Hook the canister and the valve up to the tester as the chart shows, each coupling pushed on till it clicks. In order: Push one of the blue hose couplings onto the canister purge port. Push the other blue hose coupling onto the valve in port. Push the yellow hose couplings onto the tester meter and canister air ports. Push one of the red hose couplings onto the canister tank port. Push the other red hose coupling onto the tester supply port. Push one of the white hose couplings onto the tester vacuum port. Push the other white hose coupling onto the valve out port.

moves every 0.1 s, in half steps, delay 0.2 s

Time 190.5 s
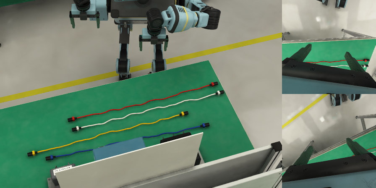C556 R436868601501600499600499502110e392836661 L519890585500600500600500501110e588859610

hold
B502499501
B506495504
B511489508
B517484512
B522479516
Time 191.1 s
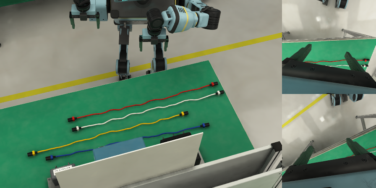C556 R436868598500600499600500503110e390836657 L518890583500600500600500502110e587859608

B527475519
B531472522
B534470525
B537468526
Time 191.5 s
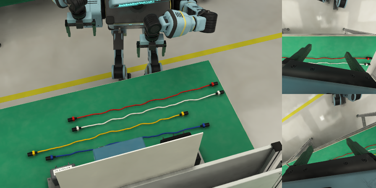C556 R432868585500600499600500508110e385836645 L515890574500600500600500507110e583859603

B538466527
B539465527
B539466528
B538467527
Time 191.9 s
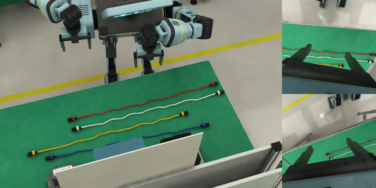C556 R428868562501600500599500516110e376836619 L512890558500600500599500515110e578859593

B535468525
B532470523
B529474521
B525478518
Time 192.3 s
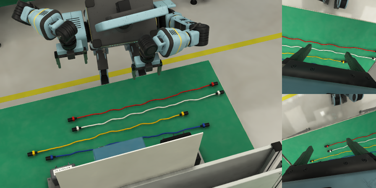C556 R426868540501600500597499524110e370836591 L510890542500600500597500523110e572859582

B520482515
B515486511
B510491507
hold
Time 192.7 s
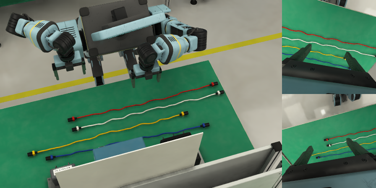C556 R425868525501600500596499529110e366836572 L509890532500600500596500528110e569859575

hold
hold
hold
hold
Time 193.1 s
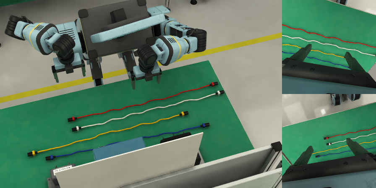C556 R426868523501600500595500530110e366836568 L509890530500600500596500529110e569859573

hold
hold
R494508483496510502460 L516502493498492496460
R488516464495520502460 L535506484498482495460
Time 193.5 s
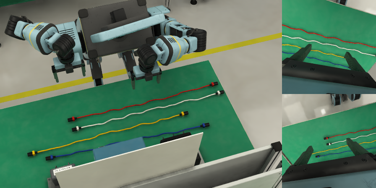C556 R426868523501600500595499530110e366836568 L509890530500600500596500529110e569859573

R485522452494526505460 L548508476497474493460
R482526445490532507460e502512475 L556508473493470490460
R479528439489534505462e500516471 L558508474493468490460
R479528439489534505500e506506480 L560508473495468489470
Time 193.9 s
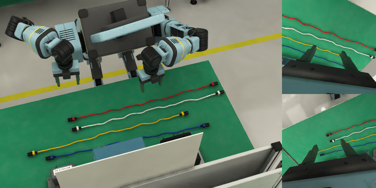C556 R423872515497600495599504514067e367836566 L517891526504600498590497543073e571860574

R480528441490534507500 L560510473495468489500
R480528441490534507500e512508477 L558510474493468490500
R480528441489534505500e506516471 L558510474493470490500
R480530441489534505500e509514472 L558510474495470489500
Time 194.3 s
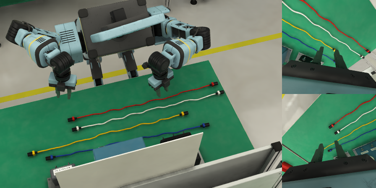C556 R418878501491599489599508487036e368837561 L530893520513599496576493564036e574860576

R478530442487534506500e509516467 L560510473495468489500
R479530444488534508500e511518466 L558512474493468490500
R479530444490534507500e516516467 L558514474493468490500
R479530444490534507500e515520465 L559514475495468489500
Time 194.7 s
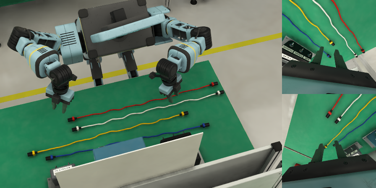C556 R413884488483597485591510461036e370841554 L544895514522598496558490581036e575860577

R482532445489532505500e517520466 L557514476495470489500
R480534446489532505500e519522465 L556516474495470489500
R480534446490534507500e518526463 L556518474493468490500
R481536447490534507500e519530460 L555520477493468490500
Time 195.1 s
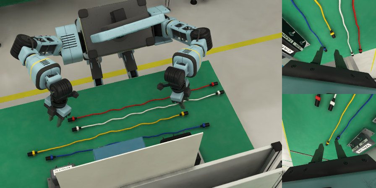C556 R409892476474595483578510438036e374845546 L557899508530595498536490593036e575862576

R481538449487534506500e520530462 L555522477495470489500
R482540451487534506500e524530465 L553524476495470489500
R481542454490534507500e523536463 L551528477493468490500
R482546455490534507500e523540463 L550534480493468490500
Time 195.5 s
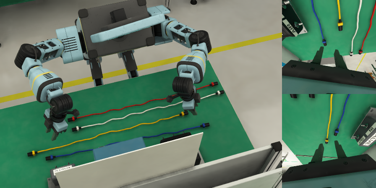C556 R404900464466592484558507419036e378851538 L569903503537593502512493599036e574865574

R484550461489534505500e523536468 L543540483495470489500
R489552470489532505500e520538471 L534546487495472489500
R492546482492526506500e512534479 L521540493496476491500
R495536494495518504500e508520488 L512532497497482493500
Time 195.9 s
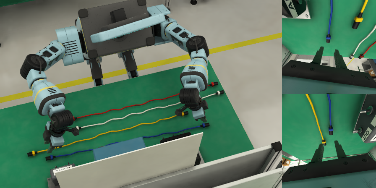C556 R401910455458590487534503406036e384860530 L579911498543590508487497599036e571869569

R499516498496508502500 L504516498
hold
R500500500 L500500500500500500500
R500500500500500500500
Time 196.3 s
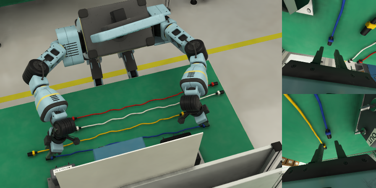C556 R400917454454588489523500403036e386864526 L582917497546588511477500597036e570873567

R500504500 L500504500
R504518498 L501520502
R505536498499498498500 L503536501
R505544496e490524493 L504546500500502500500
R501544497e489532490 L503544501
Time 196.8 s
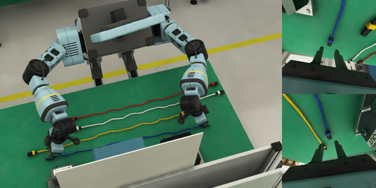C556 R400919453454588489523500403036e386865526 L582919498546588511476500597036e571874567

R502534499e490526493 L500536500
R502522499e498512496 L500522500
R500512500 L500512500
hold
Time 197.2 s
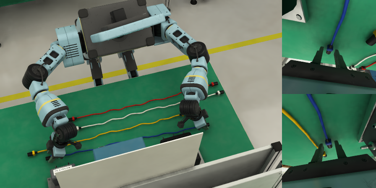C556 R401927453455588489524500403036e385870524 L582928498546588511477500597036e573878567

hold
R500500500500500500464 L500500500500500500464
L500500500
hold
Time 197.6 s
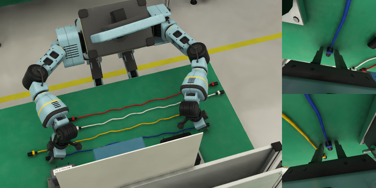C556 R401929453455588488524500403036e385871524 L582929498546588511477500597036e573879567

hold
hold
hold
R500480500500492500500 L500474500500506500500
R502460499500482500500 L499448498500514500500
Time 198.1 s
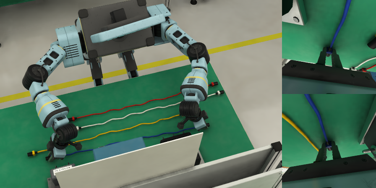C556 R401929453455588488524500403017e385871524 L582929498546588511477500597018e573879567

R502448499500474500500 L495428498498522501500
R501446497500468500500 L492422497500530500500
R503446497500466500500 L487418495500532500500
R505446498500466500500 L482418495500532500500
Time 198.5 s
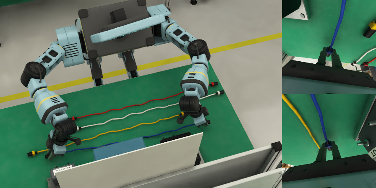C556 R401922453456588483536500407017e382868526 L582920497546588506487500599018e574874569

R505446498500466500500 L474422496500532500500
R505446498500466500500 L468424497500532500500
R508446499500464500500 L458430495500532500500e483460512
R510446502500464500500 L447436495500532500500
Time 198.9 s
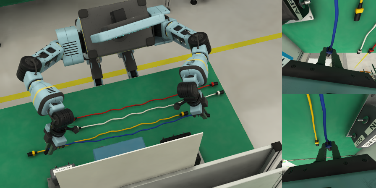C556 R402910452462588472559500419017e378863531 L578902496547588494512500599018e573865573

R512448503500466500500 L437446496500532500500
R515450504500466500500 L432456496501532502500
R523454507500466500500 L425468494500532500500
R532462512500466500500 L418482493500532500500
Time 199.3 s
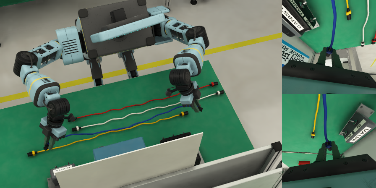C556 R404898452471588463579500438017e374859535 L566888496544588483536500593018e570858575

R538486516500466500500 L415498492500532500500
R542514516502466499500 L417510491500532500500
R538534511502464499500e478524499 L421524490500532500500
R533544509500464500500 L426538487501532502500
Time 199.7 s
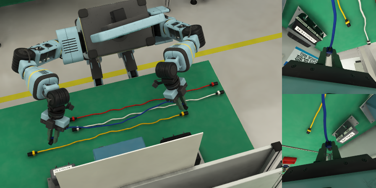C556 R411890455482588457592500461017e372857537 L549883494538588473558500581018e565855574

R525550506500466500500 L434552486501532502500
R523550503500466500500 L445562485500534500500
R520552500500466500500 L458570484500532500500e516548482
R517554499500466500500 L468574484500532500500
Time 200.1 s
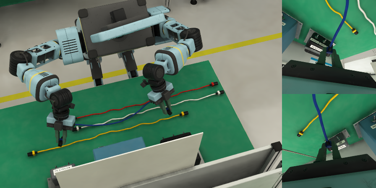C556 R418899457494588454599500487017e368862537 L532891492530588464576500565018e563858571

R514554496501464497500 L479580483500532500500
R509550496501466497500 L486578484498532501500
R507540497500474500500 L492564488501526502500
R505530498500482500500 L498546490501518502500
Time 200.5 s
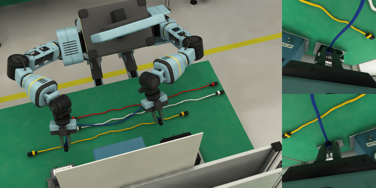C556 R422911456507588454599500514017e363868537 L525908489521588458590499543018e566868567

R504516498500490500500 L500524496
R500504500500496500500
R500498500 L498498501500500500500
hold
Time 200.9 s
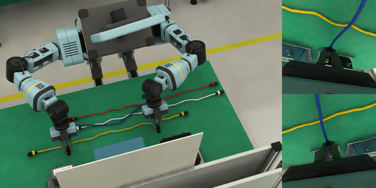C556 R423918456514588455596500529017e362872536 L523918487514588455595500530018e570874566

R499500498 L502500499
R498500486 L507500492
R497500475 L515500484499502498500
R498500470 L515500480
